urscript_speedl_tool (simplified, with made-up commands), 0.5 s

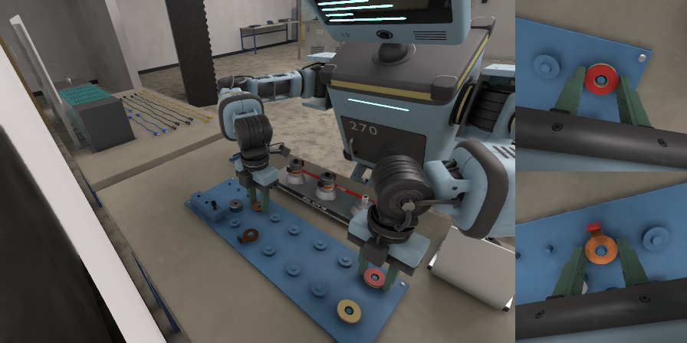R -29 441 530, 0 100 1, 67 1 -74, 38. L 190 440 298, 1 100 0, 68 0 -74, 38. Base. Camera 1347, -4 54 84, 100 7 0

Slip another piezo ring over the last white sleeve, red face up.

right: speedl(in_tool([0.000, 0.000, 0.000, 0.00, 0.00, 0.00]), a=5)
right: rq_move(180)
left: speedl(in_tool([0.024, -0.018, -0.056, 0.00, 0.00, 0.00]), a=5)
left: rq_move(182)
set_base([0.000, 0.000, 0.000])
